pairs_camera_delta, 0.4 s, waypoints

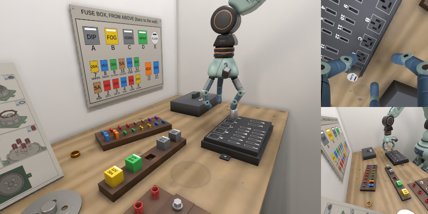R 202 -12 590, 4 95 31, -73 -18 65, 68, tips 0 -42 146, 36 21 146, -36 21 147. Base. Camera 282, -4 -95 -31

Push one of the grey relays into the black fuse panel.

position x=-54 y=+10 z=-27 rotation rx=+1.1 ry=+29.9 rz=+10.2 grip=+1 thumb thumb_x=+0 thumb_y=+0 thumb_z=+1 index index_x=+0 index_y=-1 index_z=+0 middle middle_x=+0 middle_y=-1 middle_z=+0
